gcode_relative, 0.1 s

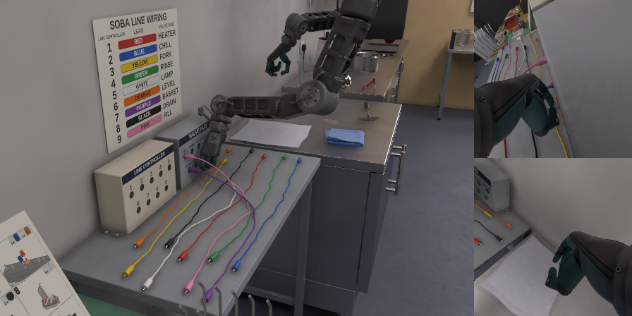R 333 -257 264, -21 1 -98, 98 0 -21, 4, tips 17 33 106, 18 61 108, 6 43 74, -10 40 66. L 507 241 40, 14 -18 -97, -4 -98 18, 0, tips 17 -37 105, 20 -53 107, 6 -45 63, -10 -42 56. Base. Camera 83 1600 672, 21 -90 -39, -97 -23 0

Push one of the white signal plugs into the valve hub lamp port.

T1 G91 G1 X0.0 Y0.0 Z0.0 A0.0 B0.0 C0.0 S4.7
T2 G91 G1 X1.0 Y-0.2 Z0.5
